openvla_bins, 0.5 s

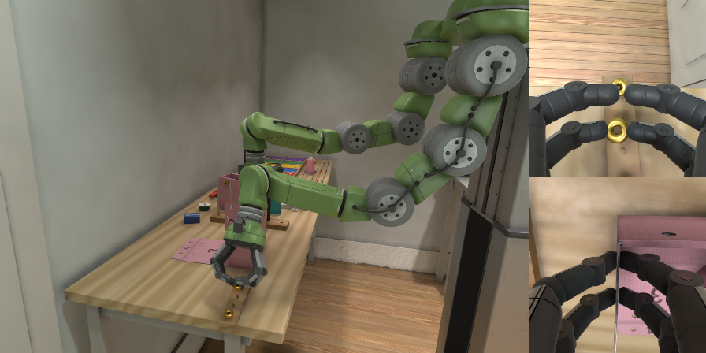R -33 96 1081, -2 97 25, -14 24 -96, 0, tips 19 -5 146, 18 7 146, -18 5 146, -18 -7 146. L -67 245 744, -20 93 -31, -96 -13 24, 3, tips 18 12 128, 18 -7 127, -18 -15 131, -18 16 131. Base. Camera 487, 2 -97 -25

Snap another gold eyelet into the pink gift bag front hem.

128 128 128 128 128 128 0 128 128 128 128 128 128 128 128 128 128 128 128 155 110 143 175 84 128 6 128 128 128 128 128 128 128 128 128 128 128 128 128 128 128
